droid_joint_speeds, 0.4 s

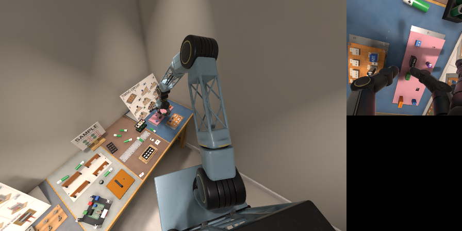R joints 7 49 17 101 -18 31 -32, 743 88 80, 3 6 -100, 61 79 7, 23, tips 0 -24 175, 30 114 165, 0 22 178, -30 119 162. Torso joints 599. Base. Camera 15 184 924, 62 -17 -77, -26 -97 0

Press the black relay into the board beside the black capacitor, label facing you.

[-0.15, 0.07, -0.11, -0.08, 0.10, -0.03, 0.33, 0.84, 0.000, -0.002, 0.003, 0.000, 0.012, -0.010, 0.000, 0.000, 0.000, 0.000, 0.005, -0.003, 0.000, 0.000, 0.000, 0.000]
